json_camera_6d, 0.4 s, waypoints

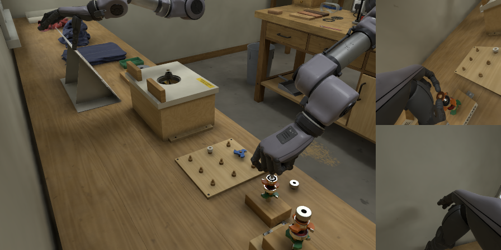R -430 -294 1007, -55 79 28, -84 -51 -20, 96, tips 15 -12 123, 26 105 124, 5 106 125, -16 106 122, -40 102 103. L 203 114 730, 3 85 53, 99 -11 13, 8, tips 15 -29 108, 22 -59 110, 5 -45 63, -12 -42 56, -28 -39 51. Base. Camera 1463, -3 -85 -53
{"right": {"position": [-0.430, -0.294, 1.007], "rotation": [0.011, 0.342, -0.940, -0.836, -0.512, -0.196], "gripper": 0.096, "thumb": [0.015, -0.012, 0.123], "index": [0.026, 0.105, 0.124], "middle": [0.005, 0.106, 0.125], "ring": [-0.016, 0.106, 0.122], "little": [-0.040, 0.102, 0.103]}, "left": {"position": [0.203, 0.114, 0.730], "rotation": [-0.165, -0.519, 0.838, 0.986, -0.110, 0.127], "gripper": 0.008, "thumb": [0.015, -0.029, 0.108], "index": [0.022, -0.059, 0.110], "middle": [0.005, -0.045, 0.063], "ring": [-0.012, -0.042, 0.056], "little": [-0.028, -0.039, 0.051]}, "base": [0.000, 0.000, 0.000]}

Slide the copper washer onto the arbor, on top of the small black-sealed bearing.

{"right": {"position": [-0.429, -0.294, 1.007], "rotation": [0.009, 0.339, -0.941, -0.836, -0.514, -0.193], "gripper": 0.096, "thumb": [0.015, -0.012, 0.123], "index": [0.026, 0.105, 0.124], "middle": [0.005, 0.106, 0.125], "ring": [-0.016, 0.106, 0.122], "little": [-0.040, 0.102, 0.103]}, "left": {"position": [0.203, 0.118, 0.731], "rotation": [-0.165, -0.518, 0.839, 0.986, -0.111, 0.126], "gripper": 0.000, "thumb": [0.016, -0.033, 0.107], "index": [0.022, -0.055, 0.108], "middle": [0.005, -0.045, 0.063], "ring": [-0.012, -0.042, 0.056], "little": [-0.027, -0.039, 0.053]}, "base": [0.000, 0.000, 0.000]}
